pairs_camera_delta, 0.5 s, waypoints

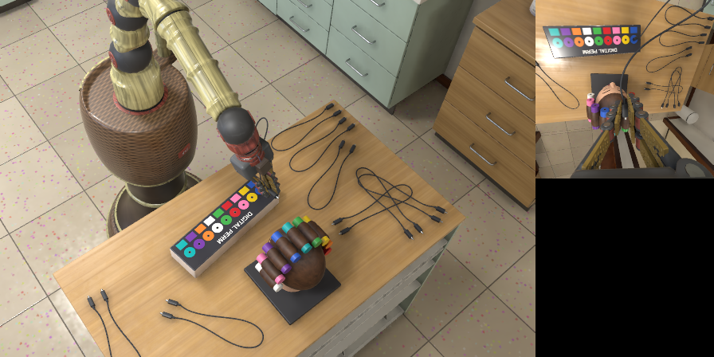R 1 26 1471, 26 51 82, 68 -70 21, 12. Base. Camera 2437, 2 -56 -83

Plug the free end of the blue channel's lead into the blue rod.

position x=-16 y=+85 z=+50 rotation rx=+7.6 ry=+0.0 rz=+5.5 grip=-12
